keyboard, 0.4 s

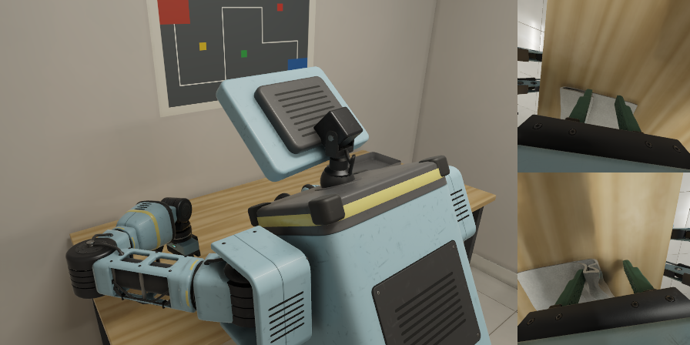R 81 748 1016, 0 100 1, 67 1 -74, 68. L -218 695 890, 10 99 -11, -66 15 74, 42. Base. Camera 779, -1 39 92, 100 2 0

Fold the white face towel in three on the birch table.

R> d1 r28
